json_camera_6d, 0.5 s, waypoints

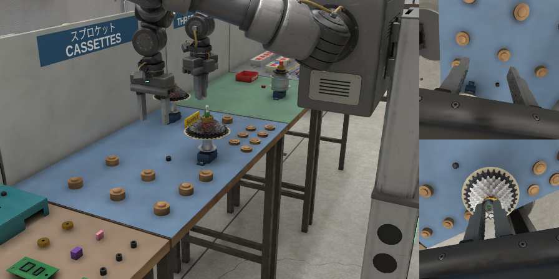R -27 -142 1487, 0 92 38, 68 -28 67, 14. L -149 -59 1279, 1 93 38, -89 -17 43, 60. Base. Camera 648, 0 -93 -38
{"right": {"position": [-0.027, -0.142, 1.487], "rotation": [-0.730, -0.260, 0.633, 0.684, -0.280, 0.674], "gripper": 0.014}, "left": {"position": [-0.149, -0.059, 1.279], "rotation": [-0.465, 0.338, -0.818, -0.885, -0.170, 0.432], "gripper": 0.060}, "base": [0.000, 0.000, 0.000]}

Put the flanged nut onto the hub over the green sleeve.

{"right": {"position": [-0.009, -0.134, 1.466], "rotation": [-0.786, -0.234, 0.572, 0.618, -0.302, 0.726], "gripper": 0.000}, "left": {"position": [-0.149, -0.059, 1.279], "rotation": [-0.465, 0.339, -0.818, -0.885, -0.171, 0.432], "gripper": 0.060}, "base": [0.000, 0.000, 0.000]}
